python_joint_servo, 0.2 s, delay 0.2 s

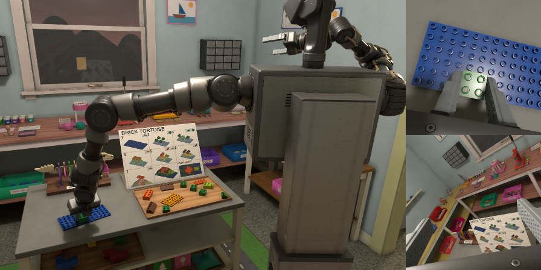R joints 99 24 -50 126 -65 -27 -21, 488 35 696, 55 82 -16, 71 -56 -43, 110. L joints -27 84 -59 72 23 -6 -56, 189 801 34, 43 32 -84, 60 -80 0, 31. Torso joints 835. Base. Camera -878 341 738, 95 -2 -31, -1 -100 2
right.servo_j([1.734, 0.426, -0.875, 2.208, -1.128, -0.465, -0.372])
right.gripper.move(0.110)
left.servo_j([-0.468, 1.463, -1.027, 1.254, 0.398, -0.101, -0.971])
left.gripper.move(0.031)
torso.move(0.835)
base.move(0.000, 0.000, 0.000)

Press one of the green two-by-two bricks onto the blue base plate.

right.servo_j([1.732, 0.427, -0.875, 2.209, -1.127, -0.466, -0.372])
left.servo_j([-0.468, 1.464, -1.028, 1.253, 0.397, -0.101, -0.970])
left.gripper.move(0.000)
